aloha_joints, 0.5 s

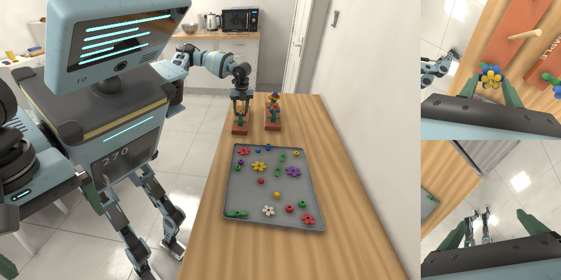R joints 11 139 39 107 137 -86 41, 420 -269 1145, 0 0 -100, 0 -100 0, 110. L joints 104 130 -84 122 -85 80 -53, 183 597 903, 1 0 -100, 70 71 0, 50. Torso joints 378. Base. Camera 712 -247 1429, -54 61 -58, 77 64 -5
[1.820, 2.268, -1.470, 2.132, -1.480, 1.394, -0.918, 0.46, 0.190, 2.427, 0.689, 1.876, 2.392, -1.502, 0.716, 1.00, 0.378, 0.000, 0.000, 0.000]

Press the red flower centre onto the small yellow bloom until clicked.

[1.790, 2.205, -1.361, 2.183, -1.445, 1.447, -0.759, 0.36, 0.187, 2.428, 0.689, 1.874, 2.392, -1.502, 0.715, 1.00, 0.378, 0.000, 0.000, 0.000]
